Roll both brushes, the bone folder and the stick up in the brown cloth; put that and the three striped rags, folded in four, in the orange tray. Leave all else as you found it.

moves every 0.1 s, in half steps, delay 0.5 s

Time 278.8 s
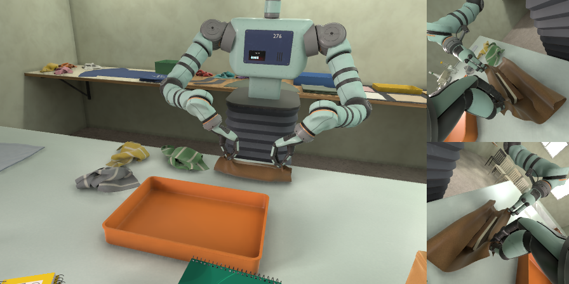C522 R513595463501600499597498475000t514539602i519547606m504544604e457552531 L556595452500600500597500475000t512462602i517453605m502455604e630558493

hold
hold
hold
hold
hold
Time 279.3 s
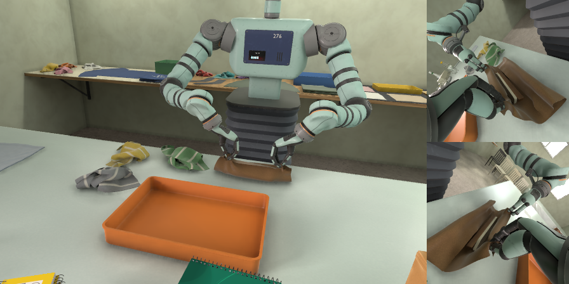C522 R513595463501600499597498475000t514539602i519547606m504544604e457552531 L556595452500600500597500475000t512462602i517453605m502455604e630558493

hold
hold
hold
hold
R500500496 L498500494
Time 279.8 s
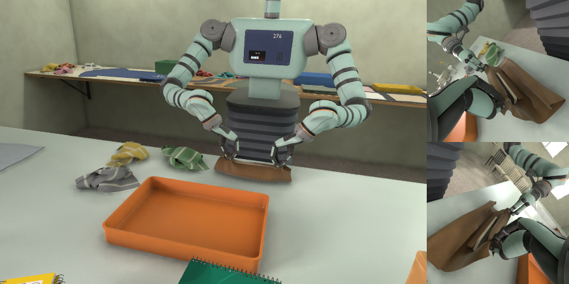C522 R513595463501600499597498475000t514539602i519547606m504544604e457552531 L556595452500600500597500475000t512462602i517453605m502455604e630558493

R497506488 L497504488
R494510481 L496508480
R495510476500498500500 L494510474
R495510472 L493512473
R494512470500500500500 L492510471
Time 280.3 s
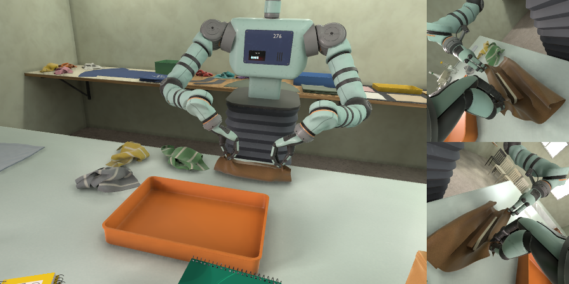C522 R513595463501600499597498475000t514539602i519547606m504544604e457552531 L556595452500600500597500475000t512462602i517453605m502455604e630558493

R494510470 L493508473
R493506473 L493506473497500499500
R492504471 L492506471
R492506469 L492504469
R493506466 L492504464
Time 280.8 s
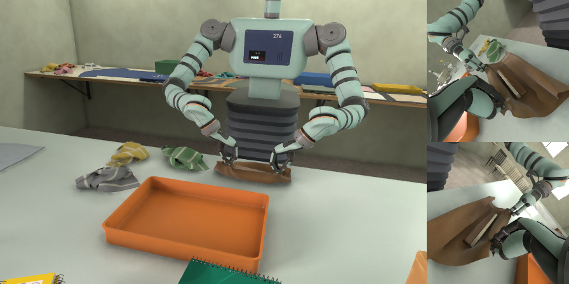C522 R512598457502600500597498475000t514539602i519547606m504544604e461551527 L554598446500600501597500475000t512462602i517453605m502455604e625557490

R490504465 L492504464
R490502465 L490504465
R492502464 L491504467
R492502469 L492502471
R494502474 L492500475
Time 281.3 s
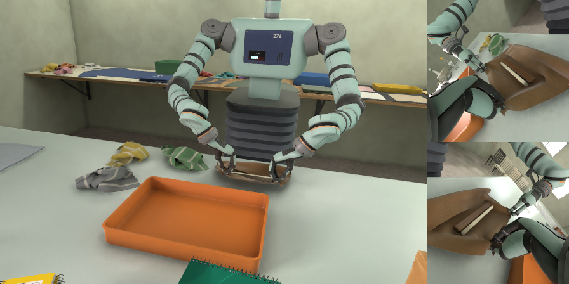C522 R510601448502600500597498475000t514539602i519547606m504544604e466549520 L552601437500600500597500475000t512462602i517453605m502455604e618554485

R495500483 L496498480
R497498488 L497498486
L498496494
R498496501
hold
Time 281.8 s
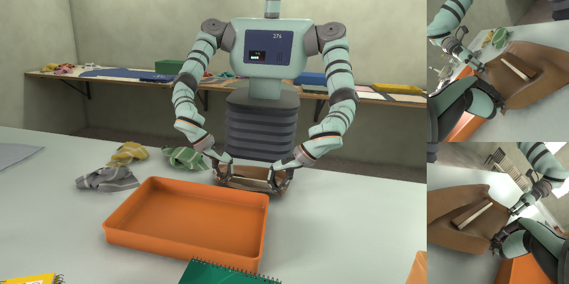C522 R507603437502600500597498475000t514539602i519547606m504544604e474544511 L549603427500600500597500475000t512462602i517453605m502455604e608547479

R502494504
hold
hold
hold
hold
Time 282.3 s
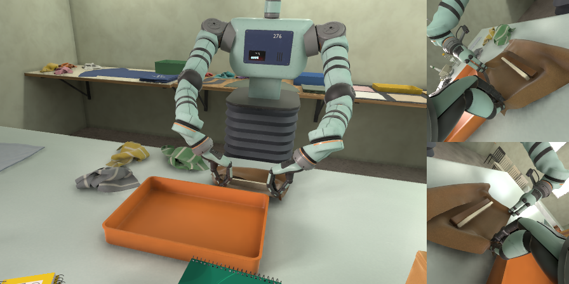C522 R506604434502600500597498475000t514539602i519547606m504544604e478540507 L548604423500600500597500475000t512462602i517453605m502455604e604543477

R500496504
R500496506
hold
hold
L502496504
hold
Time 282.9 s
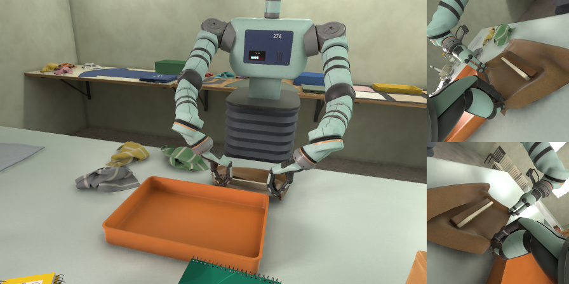C522 R506604434501600500597499475000t514539602i519547606m504544604e478540507 L548604423500600500597500475000t512462602i517453605m502455604e604543477

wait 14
R500488506 L501490508
R502482510 L503482512
R502478516 L504478516
R504476520 L504476520501500502500
R505478522 L505478524
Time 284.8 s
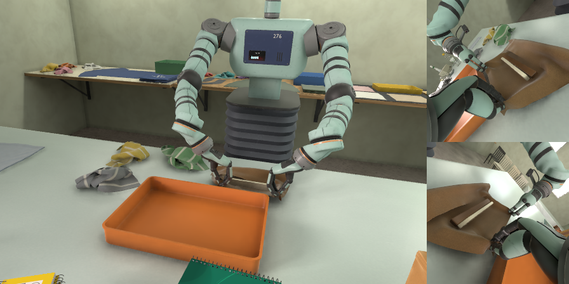C522 R506604434501600500597499475000t514539602i519547606m504544604e478541507 L548604423500600500597500475000t512462602i517453605m502455604e604544477

R505480524 L508480525
R505486524 L508486525
R505490524 L506492526
R507496527 L507496527
R506498530 L508498529
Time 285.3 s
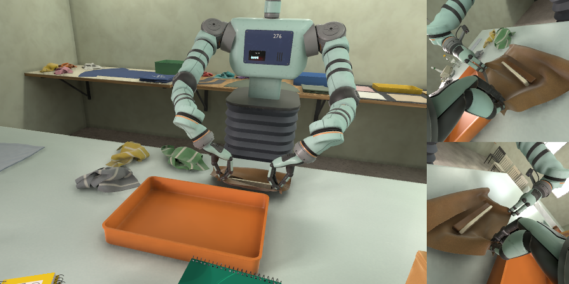C522 R507599437501600500597499475000t514539602i519547606m504544604e473543511 L549599426500600500597500475000t512462602i517453605m502455604e609547479

R507498532 L508500531
R508498531 L508500529
R507502527 L507502527
R508506525 L505504524e505514517
R507512521 L505512522
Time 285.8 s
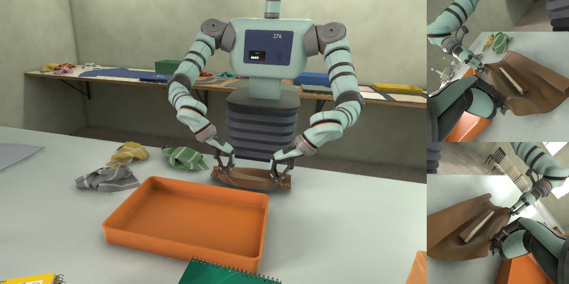C522 R508597444501600499597499475000t514539602i519547606m504544604e467546516 L551597433500600500597500475000t512462602i517453605m502455604e616551483

R504518520 L504520520
R504522520 L505522517
R505522517 L506522519
R506522519 L505520522
R505518524 L505518524
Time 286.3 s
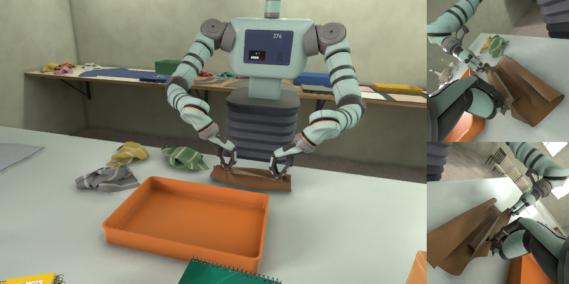C522 R510599451501600499597499475000t514539602i519547606m504544604e464550522 L553599440500600500597500475000t512462602i517453605m502455604e621555488

R506510526 L505510524
R506504526 L506504526
R506500526 L506500526
R506498526 L508498525
R505498524 L507496521
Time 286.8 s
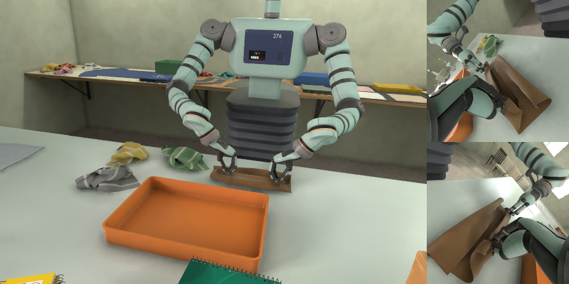C522 R512605456502600500597498475000t514539602i519547606m504544604e464553527 L554605445500600500597500475000t512462602i517453605m502455604e622559492

R505498517 L505498517
L502498510
R500496504
hold
hold
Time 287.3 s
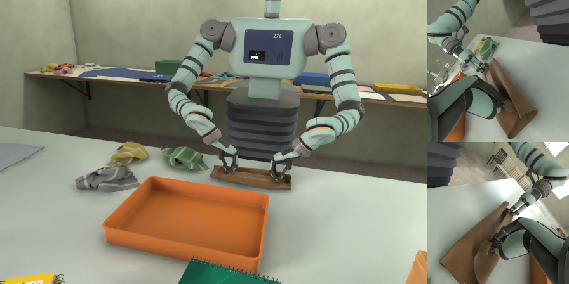C522 R513607463501600499597499475000t514539602i519547606m504544604e462556532 L556607452500600500597500475000t512462602i517453605m502455604e626562497

R501498502
hold
R500498500
hold
R500498500 L500498500
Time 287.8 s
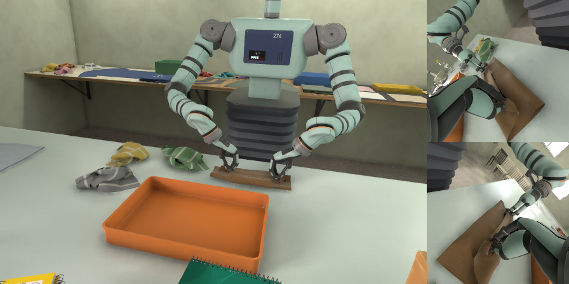C522 R514607464502600500597498475000t514539602i519547606m504544604e461557534 L556607453500600500597500475000t512462602i517453605m502455604e627562498

hold
hold
hold
hold
hold
